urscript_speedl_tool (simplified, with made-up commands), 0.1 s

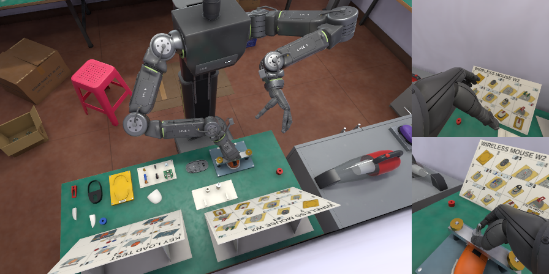R 148 939 454, 43 89 18, 40 -1 -92, 6, tips 14 25 104, 13 51 106, 5 38 53, -8 36 47, -18 35 43. L 224 657 436, -42 66 -62, -81 5 59, 81, tips 13 10 103, 18 -89 104, 3 -89 105, -11 -90 102, -24 -88 86. Base. Camera 1028, 0 87 50, 100 0 0

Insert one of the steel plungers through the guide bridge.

right: speedl(in_tool([-0.011, 0.005, 0.020, 0.00, 0.00, 0.00]), a=5)
right: rq_move(255)
right: set_thumb([0.000, 0.000, 0.000])
right: set_index([0.000, 0.000, 0.000])
right: set_middle([0.000, 0.000, 0.000])
right: set_ring([0.000, 0.000, 0.000])
right: set_little([0.000, 0.000, 0.000])
left: speedl(in_tool([0.000, 0.000, 0.000, 0.00, 0.00, 0.00]), a=5)
left: rq_move(0)
left: set_thumb([0.000, 0.000, 0.000])
left: set_index([0.000, 0.000, 0.000])
left: set_middle([0.000, 0.000, 0.000])
left: set_ring([0.000, 0.000, 0.000])
left: set_little([0.000, 0.000, 0.000])
set_base([0.000, 0.000, 0.00])
